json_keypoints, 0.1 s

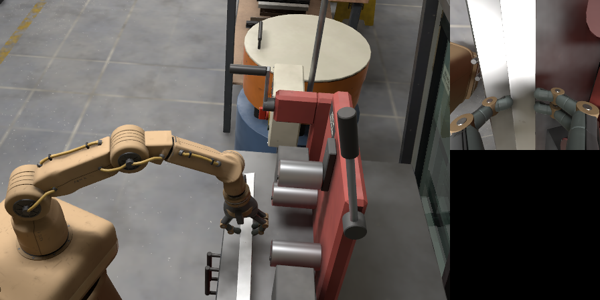R 323 -380 908, 11 -20 -97, 39 -89 23, 24, tips 0 -22 108, 10 17 109, -10 17 109. Camera -421 -660 1891, 67 31 -67, 45 -89 3
{"arm": {"points": [309.2, -356.2, 1024.8, 314.2, -360.3, 902.9, 331.2, -399.7, 913.0], "thumb": [0.0, -21.5, 108.4], "index": [9.7, 17.0, 108.7], "middle": [-9.7, 16.9, 108.9]}}

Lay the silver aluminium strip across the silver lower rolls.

{"arm": {"points": [295.3, -355.1, 1037.1, 308.4, -380.2, 919.5, 319.0, -405.7, 929.8], "thumb": [0.0, -6.9, 100.3], "index": [9.7, 5.8, 103.0], "middle": [-9.7, 5.2, 103.5]}}
